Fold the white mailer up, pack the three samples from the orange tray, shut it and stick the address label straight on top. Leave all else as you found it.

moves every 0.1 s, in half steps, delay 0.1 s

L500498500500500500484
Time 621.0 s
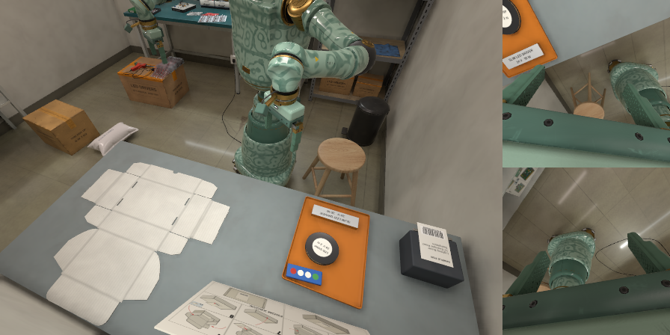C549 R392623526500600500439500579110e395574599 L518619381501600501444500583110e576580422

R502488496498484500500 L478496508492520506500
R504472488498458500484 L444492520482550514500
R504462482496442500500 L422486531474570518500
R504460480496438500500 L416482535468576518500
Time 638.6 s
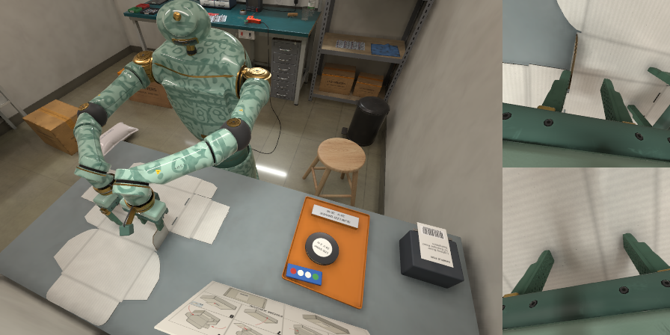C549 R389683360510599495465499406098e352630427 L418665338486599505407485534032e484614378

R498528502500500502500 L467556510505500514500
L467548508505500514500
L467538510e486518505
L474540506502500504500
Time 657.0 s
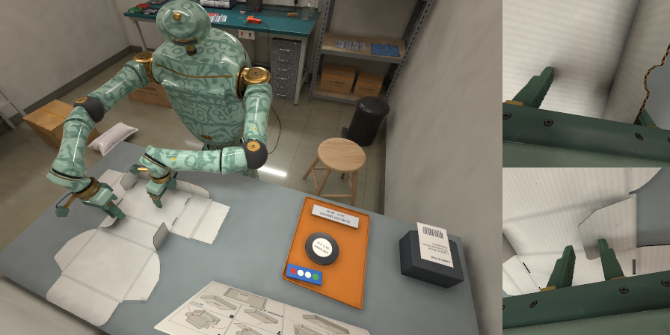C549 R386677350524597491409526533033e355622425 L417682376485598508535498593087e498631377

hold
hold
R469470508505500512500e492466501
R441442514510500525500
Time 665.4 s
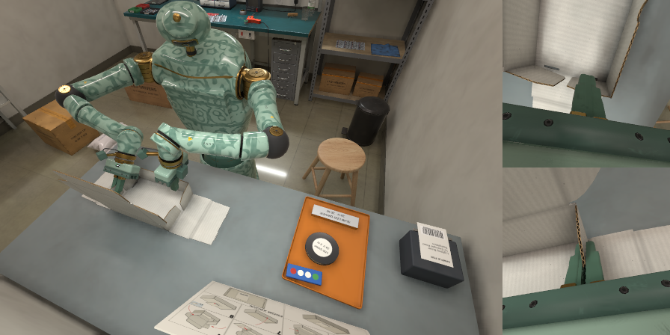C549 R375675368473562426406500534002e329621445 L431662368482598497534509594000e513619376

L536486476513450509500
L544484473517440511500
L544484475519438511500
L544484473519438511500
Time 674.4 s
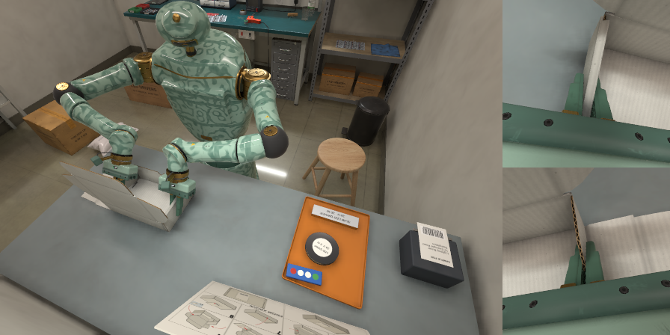C549 R376678370479576438406501534003e329618445 L431677353484587454407501536010e512617376

L500516498498500498500
L500528496
L500530496498498496500
L502534496498498494500
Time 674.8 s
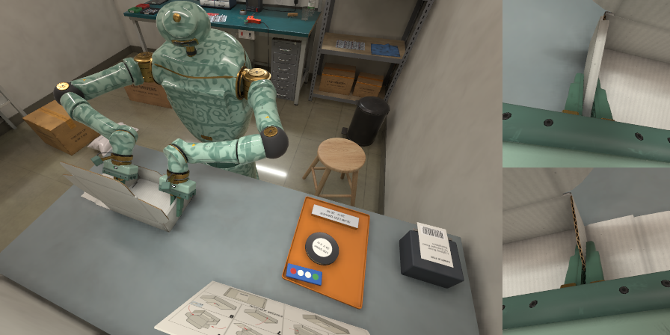C549 R376678370478576439406501534003e329618444 L431678353483587453407501536009e513619376

L502532496499498492503
L502536496499498492497
L502532496498498494495
hold
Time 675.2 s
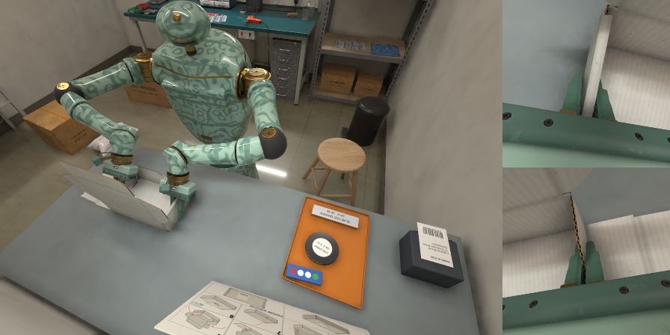C549 R376678370478576439406501534003e329618444 L431680353485587453407503536010e511620376

hold
L500528494496498496497
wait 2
R502512506498500500540 L500522494498498500500
R501500512502500498540 L500516494498498502495
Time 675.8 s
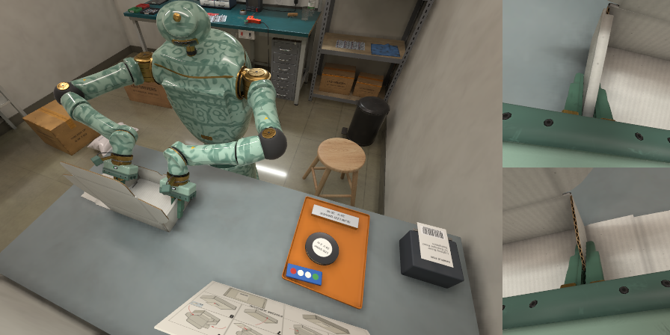C549 R376678370478576439406501534003e329618444 L431681353485587454407503536010e511620376

R508462529518500493524e497454508 L500514494498498502500
R513412539531500488500
R513388541527500484500 L500514494496498500500
R501400538517498481500
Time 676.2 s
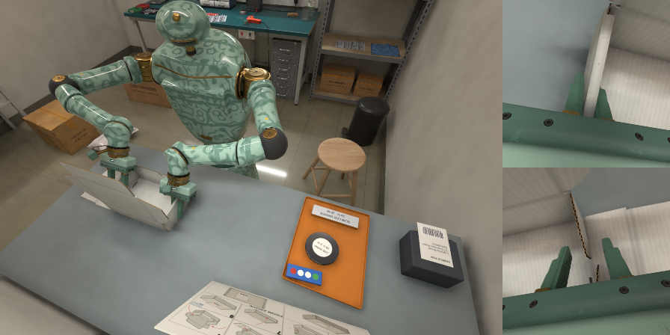C549 R377666378484586451406501534044e328605448 L431681353484588455406501535009e512620376

R470438536518496467500
R437474538527492452460
R415496536530490446460
R408500532526490446474 L500514494496498502500
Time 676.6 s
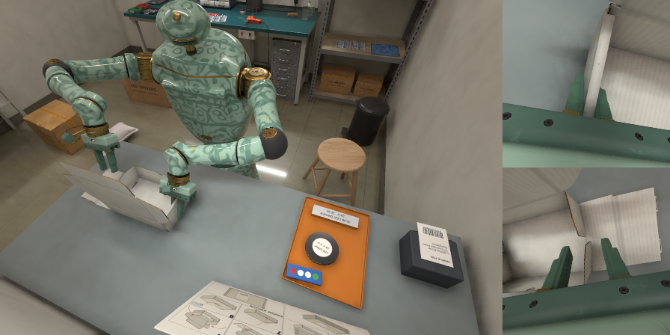C549 R371655385504593463407517533027e320604460 L431681353484588455406501535009e512620376

R398504527517490451500 L502514494499498510500
R390510525511490459500 L502514494503498518500
R400522519506492464500 L502514494504498522500
R423536513502494470500 L502514494504498524500
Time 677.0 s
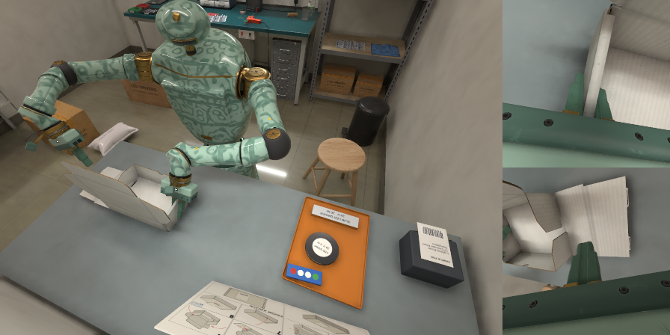C549 R350656391538590478415544530000e313613475 L431681353478588457407494535009e516621377

R455554507499498480500 L502514494504498524500
R484564501499500490500 L502514494504496524500
R513556493498500496500 L502514494501496516500
R533544486
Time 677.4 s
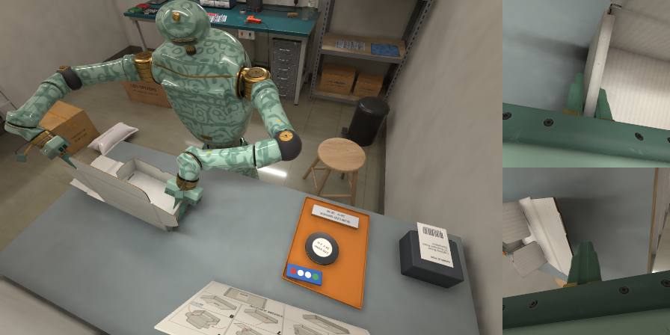C549 R340668393554582479423557528000e313621477 L432681353462585463410475534009e525625379

R543538483
R543532483 L500514496494498500500
R527514488 L498514496493498491500
R512496495 L498514496489498483500
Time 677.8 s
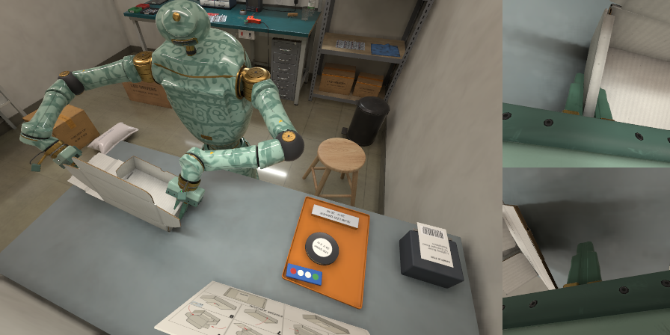C549 R348675390554582479423558528000e314623474 L432681353463585463409475534009e524624379

R512486495 L498514496487498479500
R521484491 L498514496488498477500
R535484484498502502500 L498514496488498477500
R546482479494506504500e503486486 L498514496489500479500
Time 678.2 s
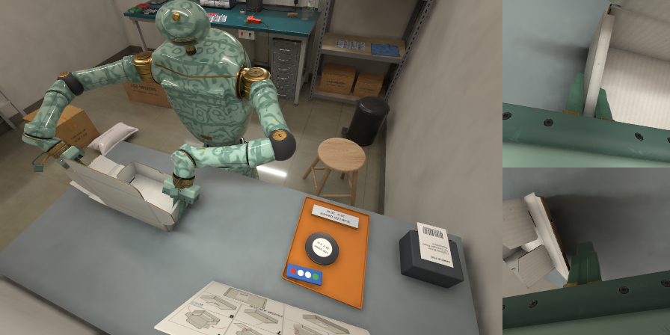C549 R351672389554582479423558528000e314622473 L431681353477587457406493535009e515621377

R552468471485512509500 L500514496491500487500
R556454466479518517500
R559456462474522522500
R563464460472522524500
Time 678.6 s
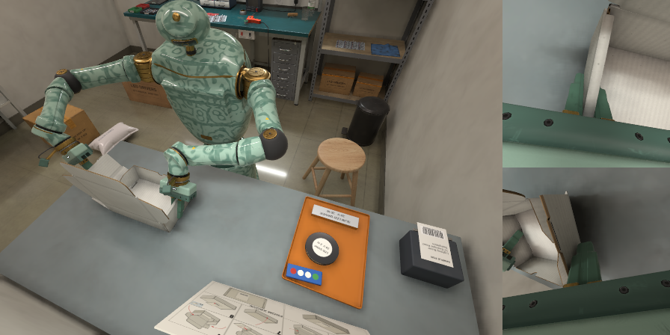C549 R361666384546583467422555529000e314618472 L431681353484588454406501535009e512620376

R567470460474520526500
R569474461478516527540
R548486471486510525500
R521504485495506522540
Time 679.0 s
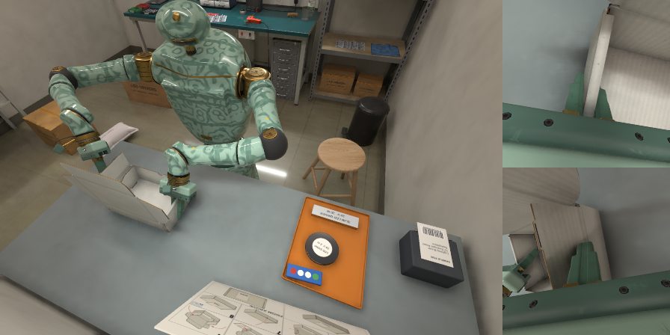C549 R376659375521581445415543531012e319612461 L431681353483588455406500535009e513621376

R502518496501502516540 L500514496
R492532499503500514538
R496538496501500514500
R500544494501502514487
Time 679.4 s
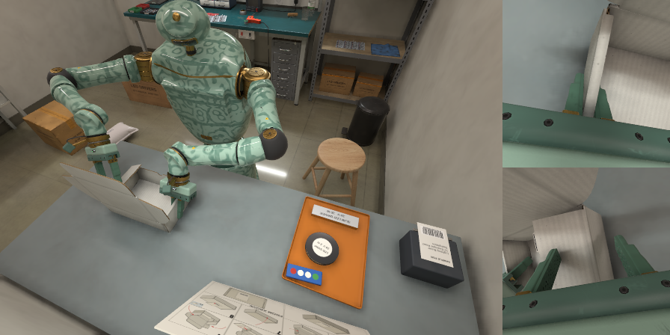C549 R377662374511582444411534532078e321612457 L431681353484588454406501535009e512620376

R505554492505502520500
R506560494510502529478e534500448
R504556496514500533500 Le498502500
R498550498514500531485
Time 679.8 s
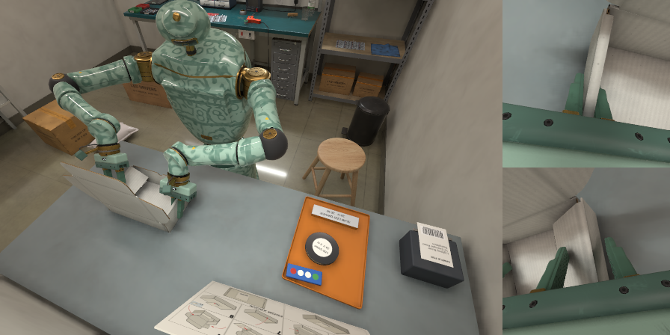C549 R379671373500584445408521534048e325613450 L431681353484587454406501535009e512620376

R496538500510500525500
R494526502507500519493
R494508502
R490502503504500504489
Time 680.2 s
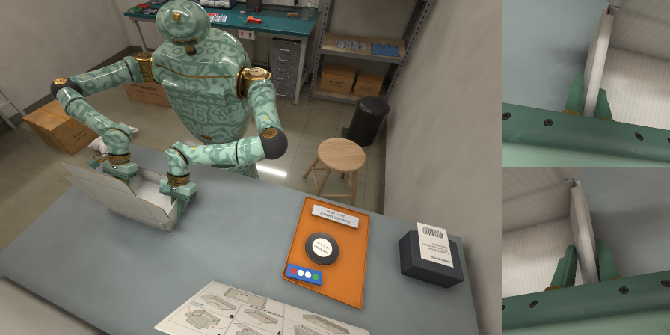C549 R379678373484586451406502534028e331612443 L431681353484587454406501535009e512619376

R486496503
R484494501502500502490
R486496499502500502490
R490498499502502502492
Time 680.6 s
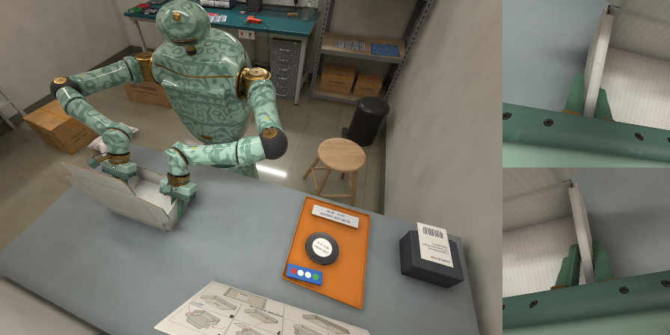C549 R378677373484586452406502534017e331612443 L431681353484587454406501535009e512619376

hold
R494498498500500502496
hold
R496500498
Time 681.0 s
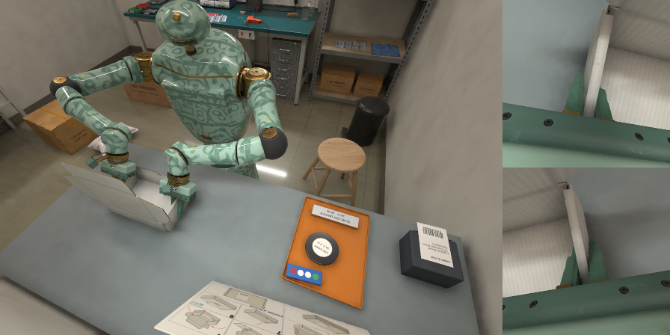C549 R377677373483586452406501534009e331612443 L431681353484587454406501535009e512619376

R494512498500500502500
R490526495500500504500
R490534495502502504500
R490534497
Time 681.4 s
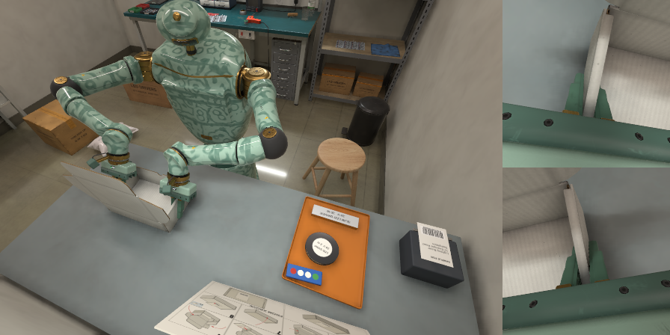C549 R377678373482586452406499534010e331612443 L431681353484587454406501535009e512619376

R490532499504500504500
R490534499
R490534497
hold
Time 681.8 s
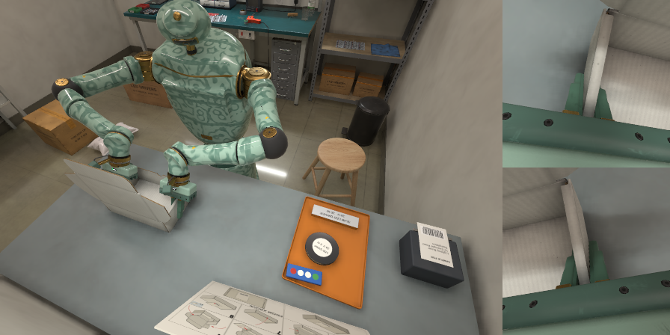C549 R377680373482586452406498534010e331614442 L431681353484587454406501535009e512620376

hold
R494508494500502500518 L498504498496500500535
R497490486502504496500 L498488502
R490488467508504495500 L505444518498500500500
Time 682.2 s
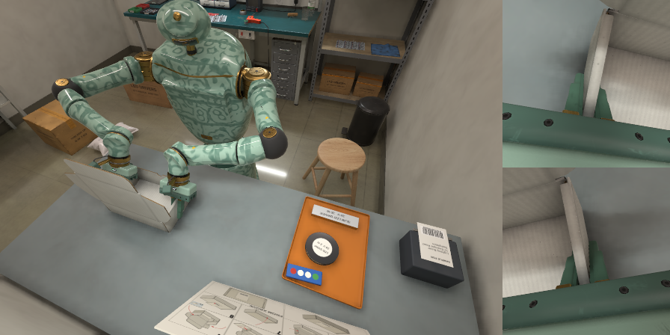C549 R377681373483587454406499534011e331614442 L431681353484587454406501535018e512620376

R489496459518502493500 L512400535502502500500
R488504465519500491500 L519386539506502502500
R492510473513498493472 L524400526513502509500
R495508486506500496500 L533440484531504522500
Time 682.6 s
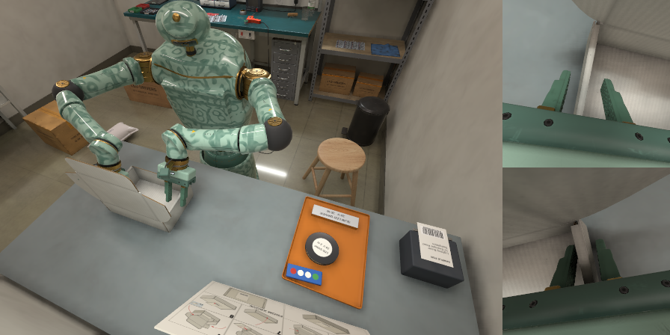C549 R375680366486592464407500536028e335613439 L433664358483588456407500536044e516609377

L546478443546506537460
R500502498500500500500 L548502415549508543460
L536504406547510543467
L514504409542512537500
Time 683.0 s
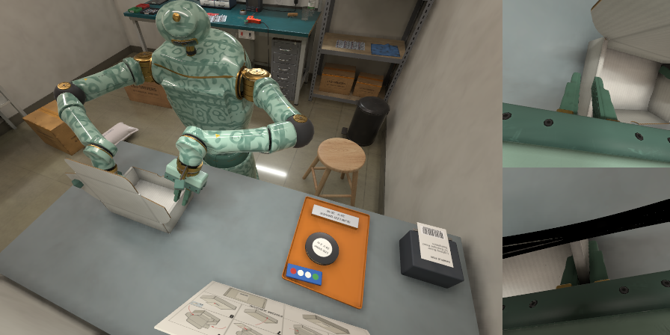C549 R374681364488594467406500535009e336614438 L442657346458590487413465535000e533616382

R500504502 L496504412534512528500
R500506502 L479506420530514524500
L450508444527514518500
L432510475521512511500
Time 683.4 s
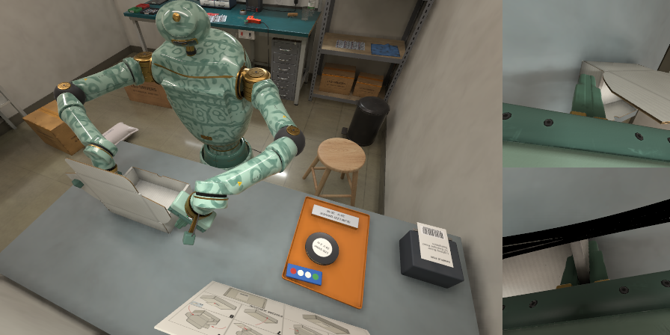C549 R374681364488593466406500535009e336614438 L442658331442581512425441530000e522621378

L451508517512508505500e450518495
L487504545e530522504
R500506502 L512500555
L516500555498498500500
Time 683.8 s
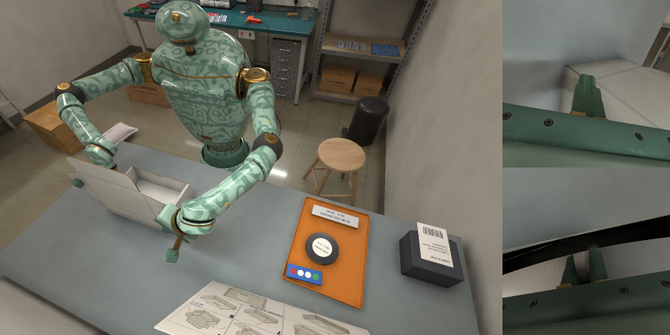C549 R374681364488593466406500535009e336614438 L433659333439575524430434528000e515625377

L511500551494494502500
L503500550490490503500
L487496547482486503500
L475494544476482498500
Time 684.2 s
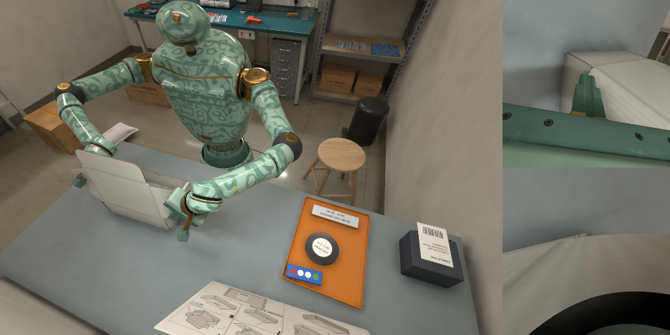C549 R374681364489593466406501533009e335615438 L435659342437575517429435527000e526626379

L463490538468478492500
L454488527461478485500
L445484514453480477500
L442482502450482467500
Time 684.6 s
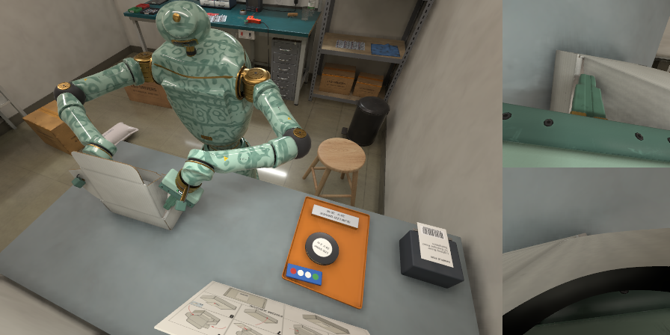C549 R374681364489593466406501533009e335615439 L429658349440580489422445530000e530623381

L441480490455488459500
L445480476461494457500
L456484467472498466500
L470488466483498479500
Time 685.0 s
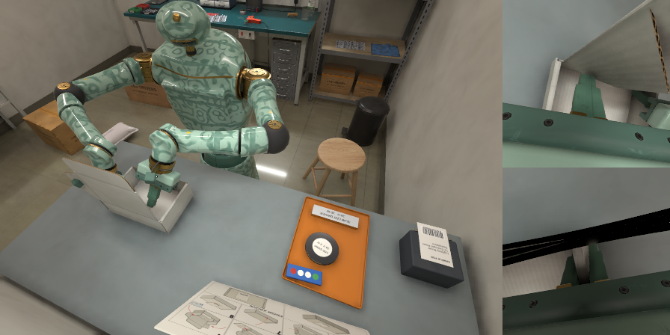C549 R374681364489593466407502536009e335615438 L418654347465584458408480535000e510612376

L486492477
L500496500496500498500
L519494543498500496500
R500504502500498500535 L537492581500500494538
